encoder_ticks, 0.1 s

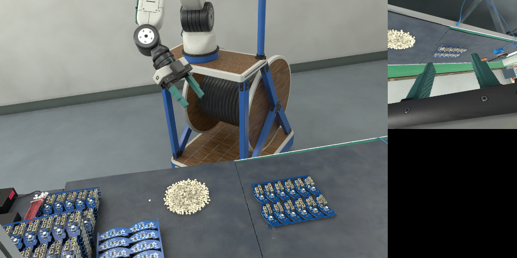R joints -20 25 116 72 44 59, 735 313 176, 4 72 -69, -100 9 3, 60. Camera 1346 839 601, -63 -55 -56, -61 79 -10
1815,2333,3366,2869,2547,2721,60

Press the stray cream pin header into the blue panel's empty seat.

1820,2389,3307,2888,2503,2744,60
